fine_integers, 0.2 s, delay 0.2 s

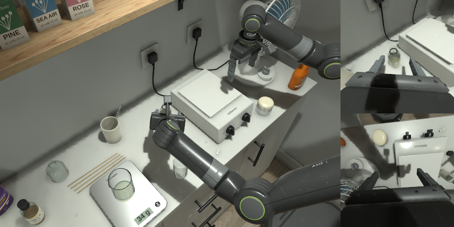R 603 85 191, 0 0 -100, 0 100 0, 110. L 680 375 107, 62 -55 -56, -71 -70 -10, 69. Camera 196 775 868, 49 -41 -77, -66 -75 -1
60322,8538,19136,-15,-31393,33,11000,67952,37528,10747,23243,-10421,12995,6949

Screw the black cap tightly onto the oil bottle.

60397,8461,19102,-13,-31404,14,11000,63032,36959,11318,22769,-18226,6906,4988
